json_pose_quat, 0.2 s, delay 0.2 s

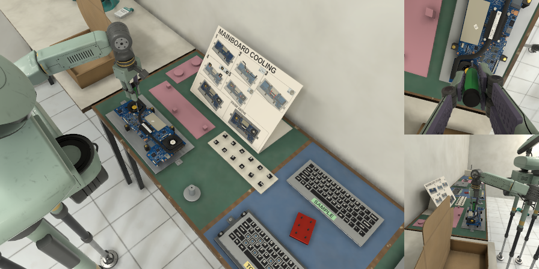R 542 256 144, 0 0 -100, -95 -31 0, 20. Base. Camera 223 -519 974, 38 45 -81, 77 -64 0
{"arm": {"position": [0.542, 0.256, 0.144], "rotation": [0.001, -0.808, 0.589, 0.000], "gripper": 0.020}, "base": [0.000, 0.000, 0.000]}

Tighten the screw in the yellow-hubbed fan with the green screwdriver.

{"arm": {"position": [0.539, 0.256, 0.143], "rotation": [-0.002, -0.457, 0.889, 0.000], "gripper": 0.000}}
